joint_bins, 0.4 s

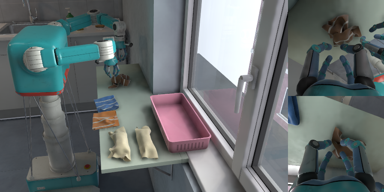R joints 97 12 -82 84 92 -78 28, 395 83 99, 3 4 -100, 46 89 5, 34, tips 0 -24 123, 24 0 123, 0 24 123, -24 0 123. L joints 88 60 -76 104 -78 83 -16, 451 201 158, -5 -8 -100, 21 -98 7, 34, tips 0 24 123, 23 0 123, 0 -23 123, -23 0 123. Torso joints 383. Base. Camera 376 -1494 768, 12 88 -47, 99 -15 -1

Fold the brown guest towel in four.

123 115 117 114 127 133 121 69 128 128 128 128 128 128 128 128 128 128 128 128 128 128 128 128 128 128 128 69 128 128 128 128 128 128 128 128 128 128 128 128 127 128 128 128
